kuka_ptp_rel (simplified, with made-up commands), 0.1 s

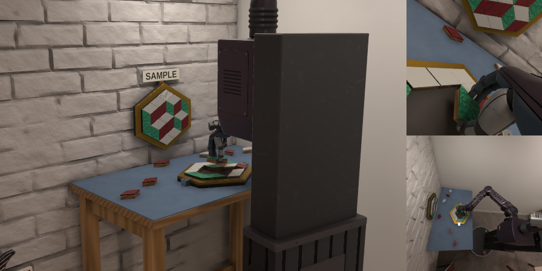R joints 72 53 -99 109 32 -62 83, 513 -193 66, 0 1 -100, 99 -13 0, 32, tips 12 14 105, 20 59 105, 5 59 106, -9 35 50, -18 34 45. Torso joints 730. Base. Camera -828 720 494, 82 -53 -21, -54 -84 0

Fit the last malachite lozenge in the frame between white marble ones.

PTP_REL {A1 -1.38, A2 1.31, A3 0.41, A4 0.67, A5 -1.42, A6 -1.57, A7 3.14}
GRIP(17.2)
